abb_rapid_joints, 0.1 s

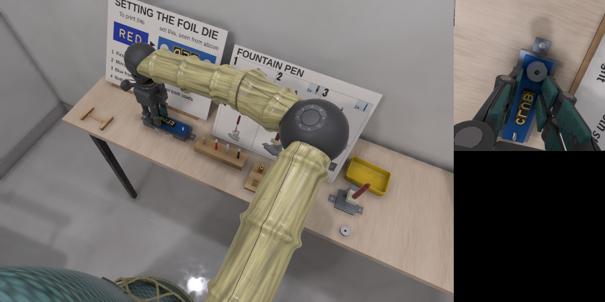R joints 108 4 73 93 108 74 -10, 661 231 53, 1 0 -100, 100 5 1, 29. Torso joints 502. Base. Camera 244 -206 801, 47 20 -86, 46 -88 5
MoveAbsJ [108.2,4.5,73.1,92.8,107.7,74.4,-9.9], vmax, fine, tool0;
g_MoveTo 29.5;
Set_torso [501.9];
Set_base [0.0,0.0,0.0];

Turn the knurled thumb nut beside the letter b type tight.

MoveAbsJ [107.9,3.6,73.2,91.0,108.2,75.1,-10.8], vmax, fine, tool0;
g_MoveTo 28.2;
Set_base [-0.1,0.0,0.0];
